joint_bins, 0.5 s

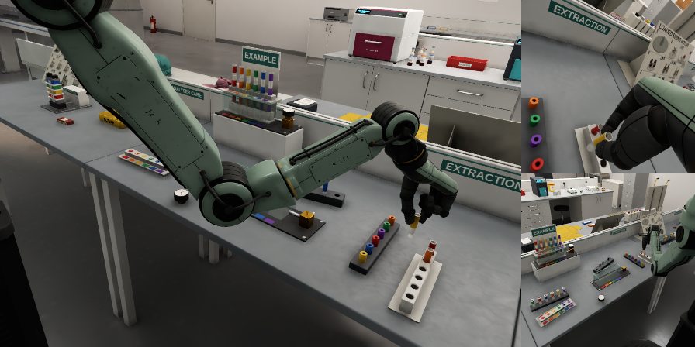R joints 31 27 92 0 -83 1, 654 -323 141, 0 1 -100, 85 -53 0, 1, tips 19 42 149, 21 71 150, 8 53 84, -13 49 75. Torso joints 685. Base. Camera -93 -591 587, 61 65 -45, 74 -66 5

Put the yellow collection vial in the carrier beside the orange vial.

146 129 108 136 146 114 1 128 128 128 128 128 128 128 128 128 128 128 128 128 128 128 128
